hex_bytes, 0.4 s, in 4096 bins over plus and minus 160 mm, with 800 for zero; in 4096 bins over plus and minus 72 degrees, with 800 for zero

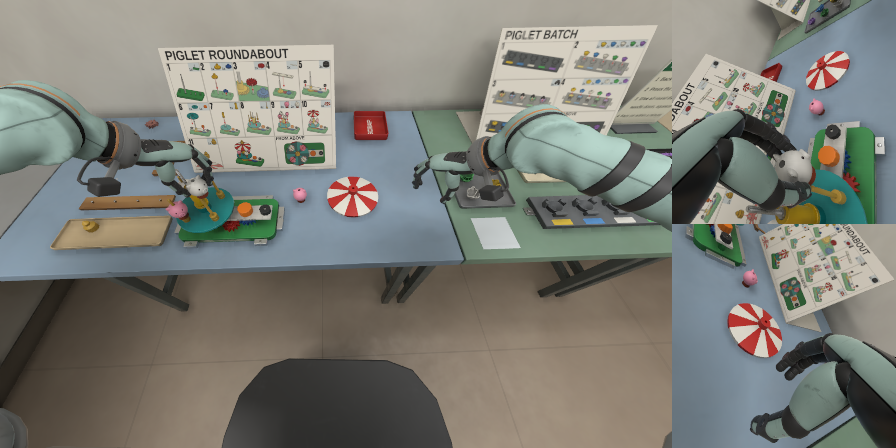R 203 394 340, 0 100 0, -70 0 71, 51, tips 13 8 105, 20 71 105, 5 71 106. L -266 342 310, 0 100 1, -65 1 -76, 28, tips 13 -17 104, 20 -58 106, 5 -57 105. Base. Head 1 46. Camera 516, 0 84 54, 100 0 0

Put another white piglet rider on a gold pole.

8008008008008008005FC80080080080080080080080080079284881C8018047CAD56800800800800800800800800800800800800800800
